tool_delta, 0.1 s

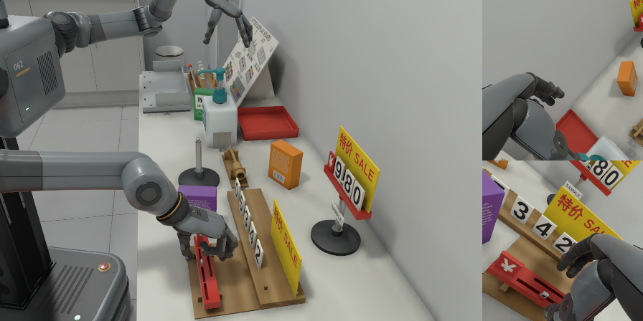R -48 605 610, 1 100 0, 98 -1 20, 50, tips 16 13 123, 27 80 124, 6 80 124, -13 40 67. L -28 333 1190, 0 100 0, -100 0 5, 96, tips 17 13 122, 29 -106 123, 6 -107 125, -18 -107 121. Camera 1483, 2 53 85, 100 -4 0

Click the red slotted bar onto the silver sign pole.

R500500510500500500497t500503500i500497500m500497500r500500500 L500500500
